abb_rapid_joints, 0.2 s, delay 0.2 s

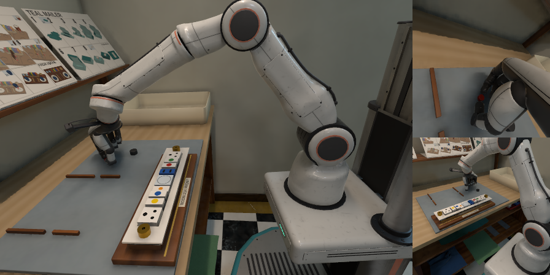R joints 8 31 88 -51 45 57, 751 -176 8, 0 0 -100, 64 -77 0, 11, tips 25 43 154, 25 90 156, 9 62 105, -14 57 94, -30 55 84. Torso joints 362. Base. Camera 371 519 429, 1 -90 -45, -100 2 -6
MoveAbsJ [8.5,31.2,87.7,-51.3,45.0,56.6], vmax, fine, tool0;
g_MoveTo 11.0;
Set_thumb [24.5,43.4,154.3];
Set_index [25.1,89.7,156.1];
Set_middle [8.8,61.7,105.3];
Set_ring [-14.0,57.1,93.6];
Set_little [-30.3,55.0,84.3];
Set_torso [362.4];
Set_base [0.0,0.0,0.0];

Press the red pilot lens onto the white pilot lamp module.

g_MoveTo 1.9;
Set_thumb [24.5,48.4,154.3];
Set_index [26.1,82.1,156.4];
Set_middle [8.9,61.8,105.9];
Set_ring [-14.1,57.2,93.7];
Set_little [-30.0,54.9,84.3];
